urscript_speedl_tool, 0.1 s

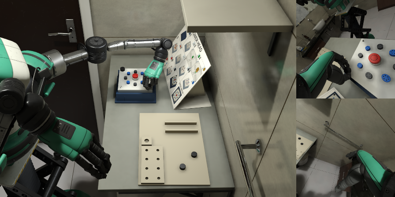R -146 607 435, 0 100 0, 98 0 -19, 96, tips 15 -12 123, 21 106 124, 4 106 125, -13 107 122, -28 104 102. L 16 1060 1211, -2 100 0, 55 1 83, 16, tips 15 -30 124, 24 -62 125, 6 -61 125, -11 -43 55, -22 -42 51. Base. Camera 1154, 1 69 72, 100 -1 0

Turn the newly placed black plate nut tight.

speedl(in_tool([0.000, 0.000, 0.000, 0.00, 0.00, 0.00]), a=5) # right
rq_move(0) # right
set_thumb([0.000, 0.000, 0.000]) # right
set_index([0.000, 0.000, 0.000]) # right
set_middle([0.000, 0.000, 0.000]) # right
set_ring([0.000, 0.000, 0.000]) # right
set_little([0.000, 0.000, 0.000]) # right
speedl(in_tool([0.000, 0.000, 0.000, 0.00, 0.01, -0.79]), a=5) # left
rq_move(215) # left
set_thumb([0.000, 0.051, 0.010]) # left
set_index([0.000, -0.030, 0.010]) # left
set_middle([0.000, -0.030, 0.010]) # left
set_ring([0.000, 0.000, 0.000]) # left
set_little([0.000, 0.000, 0.000]) # left
set_base([0.000, 0.000, 0.00])
